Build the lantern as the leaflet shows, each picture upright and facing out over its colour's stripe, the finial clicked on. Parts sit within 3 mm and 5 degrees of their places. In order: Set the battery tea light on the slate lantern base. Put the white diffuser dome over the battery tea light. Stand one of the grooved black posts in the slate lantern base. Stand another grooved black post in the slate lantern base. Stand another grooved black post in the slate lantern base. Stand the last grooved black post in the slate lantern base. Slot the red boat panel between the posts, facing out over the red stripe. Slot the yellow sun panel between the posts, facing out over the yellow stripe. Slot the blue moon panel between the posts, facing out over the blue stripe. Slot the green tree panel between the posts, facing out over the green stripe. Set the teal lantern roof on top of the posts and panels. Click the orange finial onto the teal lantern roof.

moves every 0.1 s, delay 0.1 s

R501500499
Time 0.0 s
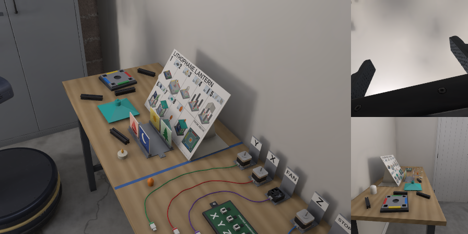C536 R274655667596507525475502597110e247582613

B500495495
B498482483
R502499499 B496466469
B495457461
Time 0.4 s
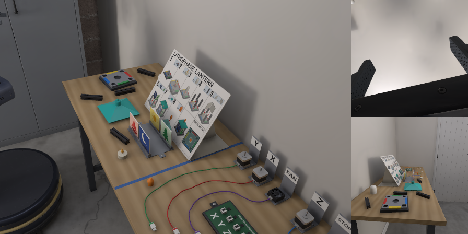C536 R285655663598507520479502598110e256582609

B496457460
B497465468
B498481482
B499490490
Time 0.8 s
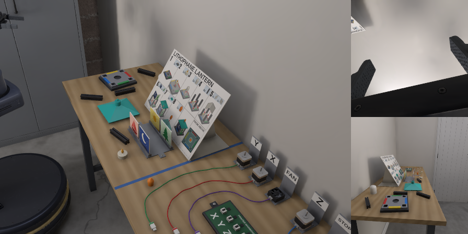C536 R307654651599508511489502599110e272582601

B501483484
B502468471
B502457462
B501456461
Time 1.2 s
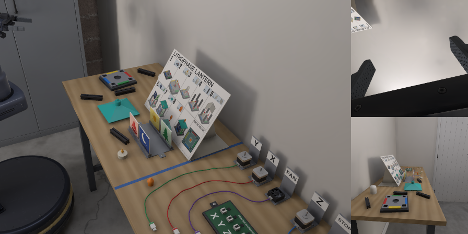C536 R325655643600507503497502600110e286582595

B501465469
B501482483
B502491491
B504486486
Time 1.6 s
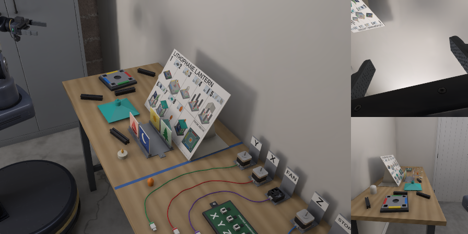C536 R339655634600507497503502600110e298582589

B507472473
B511458461
B513449453
B513445449
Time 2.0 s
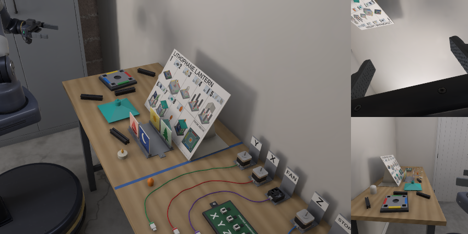C536 R364655620599507486514502599110e318582580

B513446449
B512450453
B510460462
B507472473
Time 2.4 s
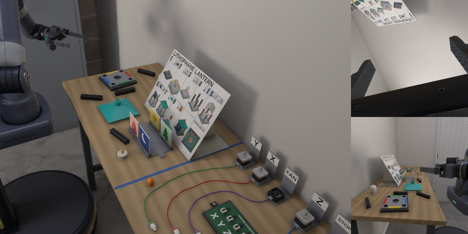C536 R394655598596508472528502596110e343582565

B504486486
hold
hold
hold
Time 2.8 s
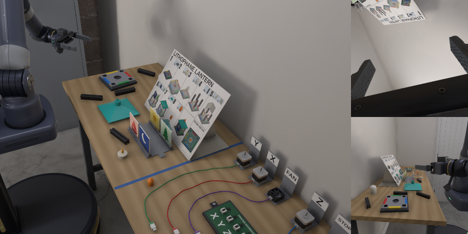C536 R398655595595507470530502595110e347582563

hold
R506503490502501503500
R511507480504503507500
R517511470505505510500
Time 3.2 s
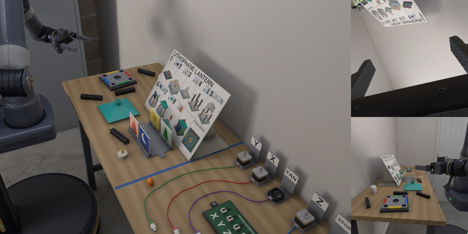C536 R401656591594513468532501595110e348581560

R520514463506505512492
R522517457508506514500
R523518454508507515484
R523518453507507514500
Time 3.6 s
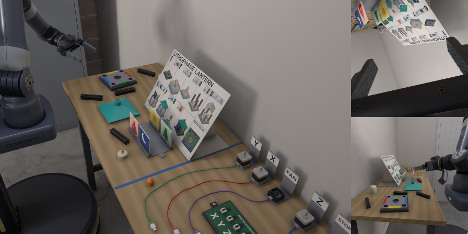C536 R411664573586535462541499591093e354575546

R521518453507507512491
R521517452507508510500
R521516452506507509491
R521516451505507509500
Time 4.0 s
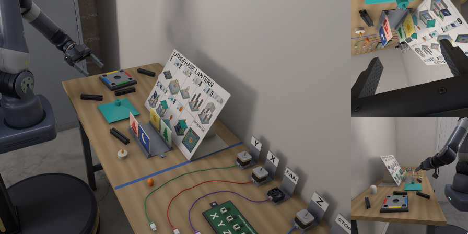C536 R421672553574552457551499586076e358572534

R520516451505507508491
R520515451504507506500
R519514451504507505493
R518514450503507505500
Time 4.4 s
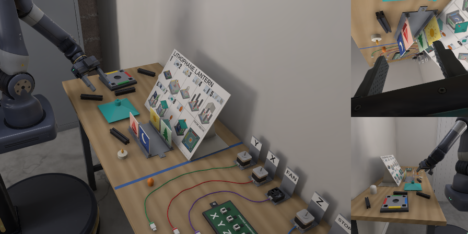C536 R430679532563563454560499580060e361571527

R518513450503507504500
R518513450503507504500
R518513449502506504500
R517513449502506504500
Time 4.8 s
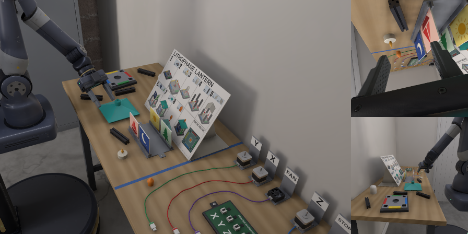C536 R438685511553569451568500573060e367572524

R517514450502506503500
R517515451502505502500
R517517452502505502500
R515518458502504502500
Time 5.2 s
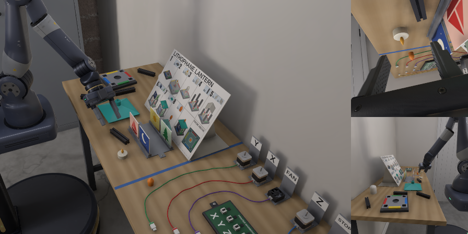C536 R446692491546574450574500567060e379575518

R515518464502502501500
R513517474501501501500
R510515483
R505509492
